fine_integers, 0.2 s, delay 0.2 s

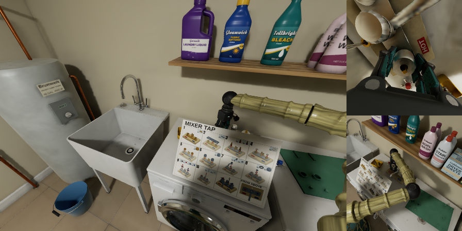R 748 -412 929, 0 0 -100, -31 95 0, 48. Base. Camera 138 -10 1475, 83 -9 -56, -11 -99 0
74820,-41192,92920,-4923,31027,-24,4777,0,0,0

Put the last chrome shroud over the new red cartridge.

74794,-41243,92236,-4926,31023,-47,3892,2,0,3
